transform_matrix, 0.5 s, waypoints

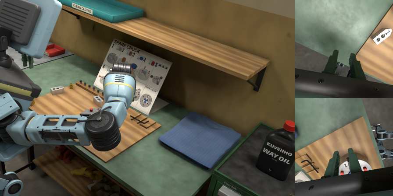R 480 -300 162, 0 -1 -100, -100 3 0, 22. L 343 332 160, -1 0 -100, 47 -88 0, 28. Base. Camera -167 -1164 893, 59 64 -50, 77 -62 11
right matrix: -0.032 -0.999 0.000 0.480 -0.999 0.032 -0.009 -0.300 0.009 0.000 -1.000 0.162; gripper: 0.022
left matrix: 0.881 0.474 -0.005 0.343 0.474 -0.881 -0.002 0.332 -0.005 -0.001 -1.000 0.160; gripper: 0.028
base: 0.000 0.000 0.000

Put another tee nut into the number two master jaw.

right matrix: -0.030 -1.000 -0.002 0.480 -1.000 0.030 -0.004 -0.301 0.004 0.002 -1.000 0.162
left matrix: 0.882 0.470 0.005 0.344 0.470 -0.883 0.000 0.330 0.004 0.002 -1.000 0.160
base: 0.007 -0.046 0.039
